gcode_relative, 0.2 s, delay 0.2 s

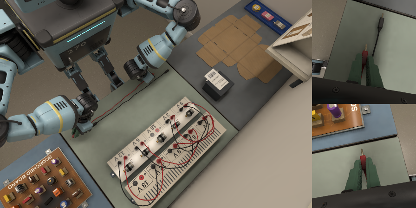R 360 -289 45, 1 -56 -83, -100 -3 0, 10. L 345 193 45, -2 55 -83, 100 4 0, 10. Base. Camera 720 -186 923, -24 30 -92, 66 74 7

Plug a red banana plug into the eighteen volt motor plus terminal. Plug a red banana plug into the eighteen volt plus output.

T1 G91 G1 X16.9 Y-0.7 Z14.0 A7.8 B0.2 C-0.9 S0.0
T2 G91 G1 X17.3 Y-3.6 Z13.9 A-8.2 B-0.4 C1.0 S0.0
